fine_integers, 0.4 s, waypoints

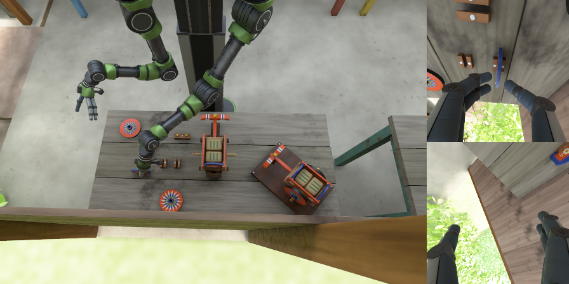R 333 -578 202, 78 -20 -59, 46 83 32, 126, tips 0 -75 146, 12 74 147, -12 74 147. L 584 -285 101, 0 -37 -93, 100 0 -1, 21, tips 0 20 145, 12 -18 147, -12 -19 147. Base. Camera 882 108 1302, -35 -3 -94, -3 100 -2
33345,-57820,20194,7178,20807,878,12610,0,-7484,14577,1151,7408,14651,-1151,7385,14666,58369,-28506,10121,20145,20226,-3888,2085,0,1953,14540,1152,-1834,14666,-1151,-1850,14685,0,0,0

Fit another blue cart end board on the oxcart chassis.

33350,-57752,20223,7166,20805,867,12610,0,-7478,14582,1152,7417,14644,-1151,7362,14673,58528,-30638,6486,20027,20271,-3900,2055,0,1930,14534,1152,-1844,14661,-1151,-1826,14678,-13,-20,-2
